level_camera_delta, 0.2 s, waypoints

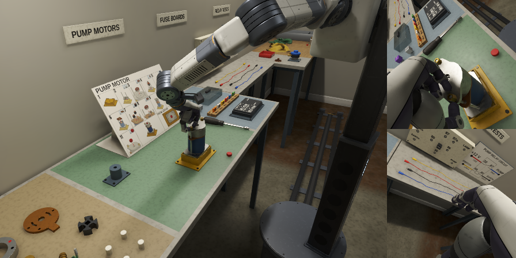R 712 111 1578, 0 100 0, -73 0 69, 96, tips 15 -12 123, 21 106 124, 4 106 125, -13 107 122, -28 104 102. L -8 462 844, 0 100 -1, -53 0 -85, 10, tips 17 -29 106, 17 -65 108, 7 -43 74, -10 -40 66, -22 -39 60. Camera 608, 0 48 88, 100 0 0

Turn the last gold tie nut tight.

R499500500 L499501501500496500501t500500500i500500500m500500500l500500500
